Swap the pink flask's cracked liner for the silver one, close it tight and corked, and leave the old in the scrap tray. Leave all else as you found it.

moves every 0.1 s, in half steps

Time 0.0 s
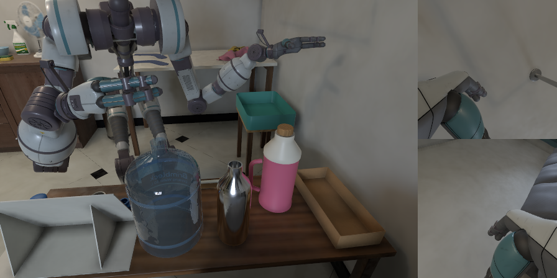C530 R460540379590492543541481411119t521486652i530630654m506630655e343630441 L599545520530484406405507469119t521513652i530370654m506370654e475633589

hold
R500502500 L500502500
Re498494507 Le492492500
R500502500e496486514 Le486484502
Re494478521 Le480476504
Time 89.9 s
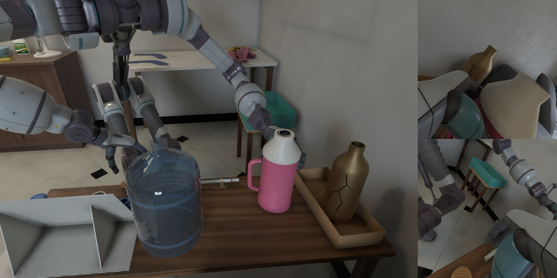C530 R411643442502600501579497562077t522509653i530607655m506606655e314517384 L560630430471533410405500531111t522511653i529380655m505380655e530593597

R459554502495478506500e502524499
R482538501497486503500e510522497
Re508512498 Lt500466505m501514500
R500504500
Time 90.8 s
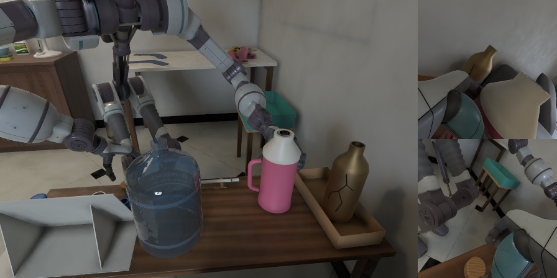C530 R408650442500600499573500568074t522511653i530606655m506605655e315523384 L560630430471533410405500531111t521511653i530380655m506380655e530593597

R498546499502496499500i500496500m500496500e505540503
R500546500i500500499m500499499e506542505
R500540500t500506500i500497500m500498499e503534503
R500528500t500502500i500498500m500497500e501524504
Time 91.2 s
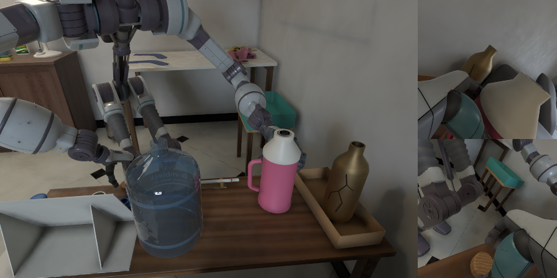C530 R407659442499600501571500570066t522515653i529602654m506600654e316530385 L560630430471533410405499531111t521511653i530380655m506380655e530593597

R500520500t500504500i500495500m500495500e497520505
R500512500t500504500i500495500m500495500e495514506
Ri500495500m500495500
Rt499503500i500495500m500495500 Lt502466505
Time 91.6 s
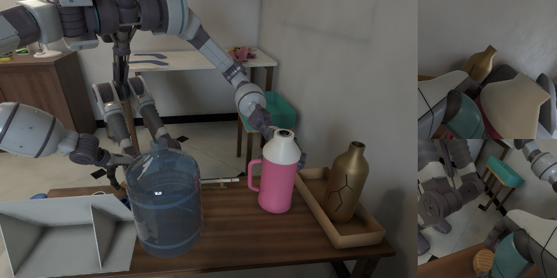C530 R407663442500600501571500570054t522521653i529596655m506594654e316533385 L560630430471533410405499531111t521511653i530380655m506380655e530593597

R500500500t499503500i500495500m500495500
Rt500504500i500495500m500495500
Rt500504500i500495500m500495500
Rt500499500i500495500m500501500
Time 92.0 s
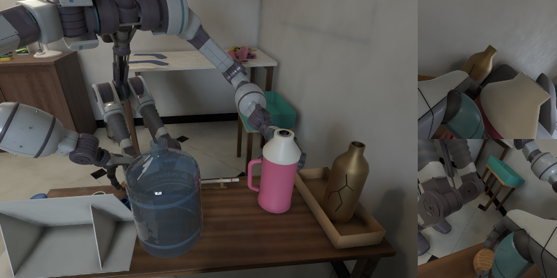C530 R407663442500600500571500570046t521523653i529590655m506590655e316533385 L560630430471533410405500531111t521511653i530380655m506380655e530593597

Rt500502500i500499500m500499500
Rt501508499i500497499m500498499
Rt501514498i500494499m500495499
Rt501515497i500491498
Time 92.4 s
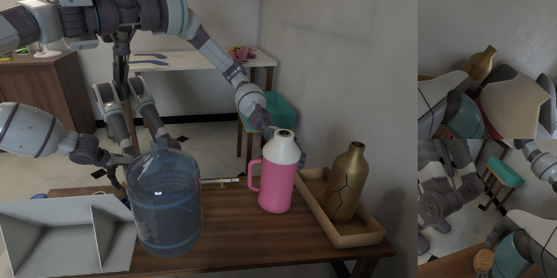C530 R407663442500600500571500570045t522524653i529589655m506590654e316533385 L560630430471533410405500531111t521511653i530380655m506380655e530593597

Rt501515497i500490498m500494498
Rm500493498
R500496500
R500484500e485496506
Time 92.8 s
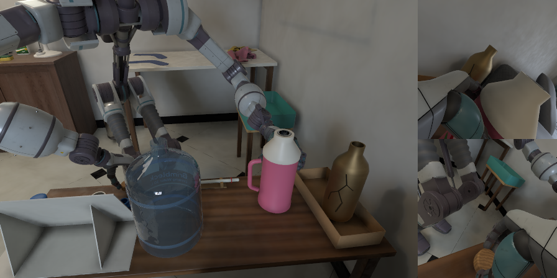C530 R407663442500600500571500570043t522525653i530588654m506589654e316533385 L560630430471533410405499531111t521511653i530380655m506380655e530593597

R500470500e471496515
R500460500e459496523
R508450500e457496523
R523440500499504496500e466494520
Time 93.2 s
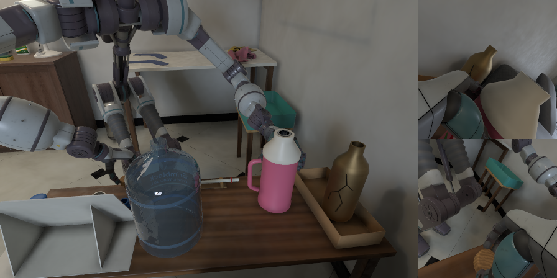C530 R408655442500600500571500570043t522525653i530588654m506589654e308532389 L560630430471533410405500531111t521511653i530380655m506380655e530593597

R547434503497506490500
R573430506495506485500
R591430504494508481500
R603430503496508480500
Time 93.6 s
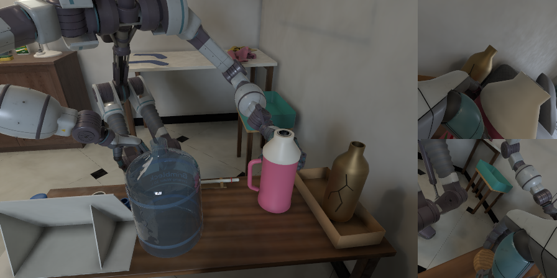C530 R421641443509600497574495567043t522525653i530588654m506589654e308532389 L560630430471533410405500531111t521511653i530380655m506380655e530593597

R609434501496508480500
R613438500494510481500e551526477 Lt503466504m500514499
R615440500494510481500e556532477
R616442497495510483500e566534476
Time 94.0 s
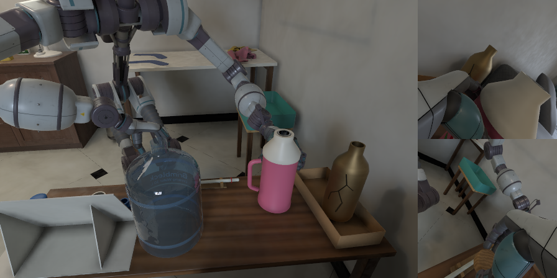C530 R445627443521598493577488562043t522525653i530588654m506589654e319537385 L560630429471533410405500531110t522511653i530380655m506380655e530593597

R615444493496510487500
R616444491495510489500
R616446491495510491500
R618446490498512492500
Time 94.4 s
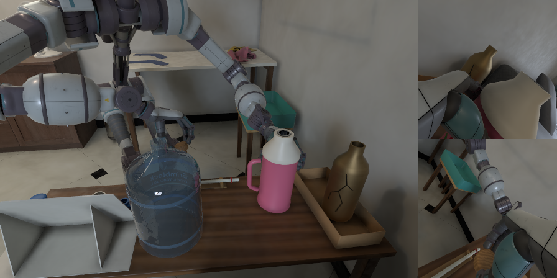C530 R466617442527596489580484558043t522525653i530588654m506589654e336543380 L560630429471533410405500531110t522511653i530380655m506381655e530593597

R619446488498512494500e606512479
R621446485499512498500
R620446483501512502500
R620448481501512504500t500515498 Lt502464505m500512500
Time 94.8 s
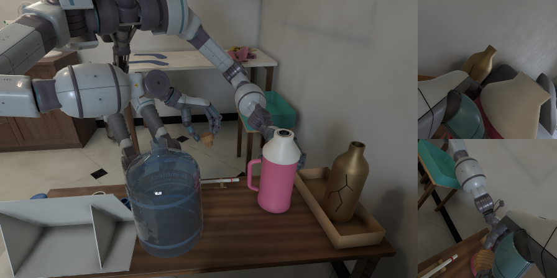C530 R493604439527595486585483550043t522525653i530588654m506589654e359544376 L560630429471533410405500531110t522511653i530381655m506381655e530593597

R619448480502512506500
R621448479504512507500e622468495
R622448476507514508500e621460500
R622450475508514512500
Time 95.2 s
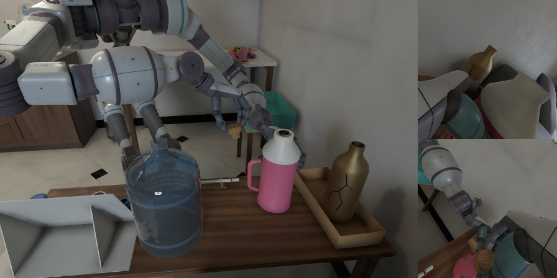C530 R515595436521597487589486543043t521525653i530588654m506589654e385538375 L560630429471533410405500531110t522511653i530380655m506380655e530593597

R621452473508514514500
R623454470511516516500
R622458468513518515500
R618468467513518515500e608472535
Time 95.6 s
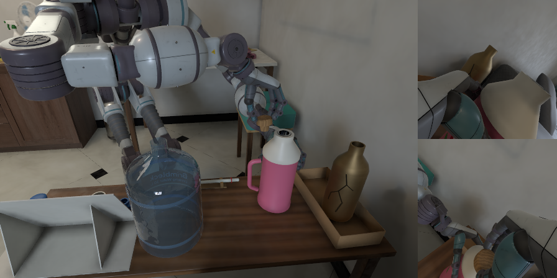C530 R543584430507600494595495531043t521525653i530588654m505589654e409531380 L560630430471533410405500531110t522511653i530380655m506380655e530593597

R600486471510516514500
R566508476507512508500
R533520486504508505500
hold
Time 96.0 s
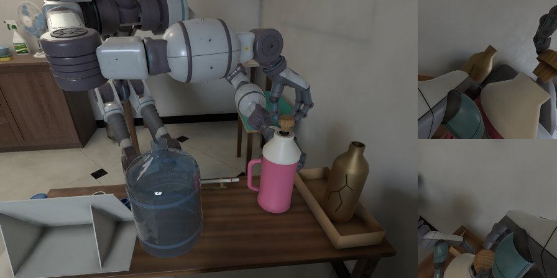C530 R557584426499600501598501522043t521525653i530588654m505589654e424529386 L560630430471533410405500531110t522511653i530380655m506380655e530593597

R501504498499502498500
hold
hold
hold
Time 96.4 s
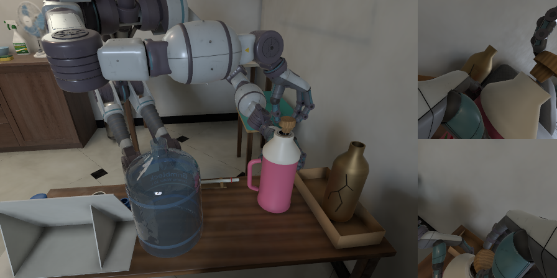C530 R558584425500600501598500521043t521525653i530588654m505589654e424529386 L560630430471533410405500531110t522511653i530380655m506380655e530593597

R496506499
R491510498502500501500
R493516498
R498516499
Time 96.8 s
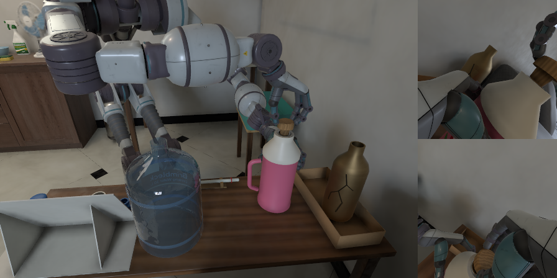C530 R556586425499600502598501521043t521525653i530588654m505589654e423531386 L560630430471533410405500531110t522511653i530380655m506380655e530593597

R500518500
R501514502
hold
hold
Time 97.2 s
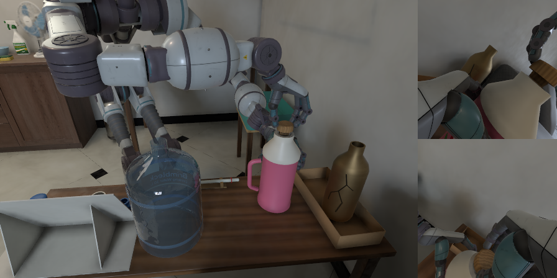C530 R556588425499600501598501521043t521525653i530588654m505589654e423532386 L560630430471533410405500531110t522511653i530380655m506380655e530593597

hold
R499506498t501524495i499486497m501491498
R499510498t503536489i499478494m501487496
R500516500t503537489 Lt501465504
